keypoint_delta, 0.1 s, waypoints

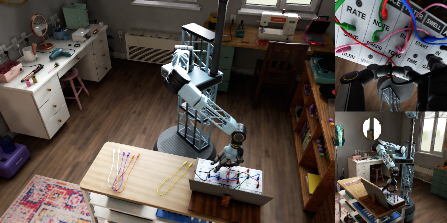R 388 1335 1083, -6 100 -5, -99 -6 -11, 5, tips 0 -17 157, 30 98 175, 0 12 160, -30 102 174. Base. Camera 1410, 0 63 77, 100 0 0

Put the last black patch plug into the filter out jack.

R500514500494499499505500500t500520488i500500500m500469477r500507495 B500500499
